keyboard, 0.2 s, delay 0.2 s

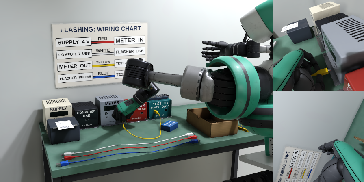R 305 150 1397, -95 -11 28, 22 39 90, 96, tips 15 -12 123, 21 106 124, 4 106 125, -13 107 122, -28 104 102. L -74 497 1392, -19 92 34, 91 4 41, 1, tips 18 -35 107, 19 -57 109, 7 -45 62, -10 -43 56, -22 -42 51. Base. Camera 527, 0 25 97, 100 0 0

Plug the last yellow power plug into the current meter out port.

L> a1 w2 x1
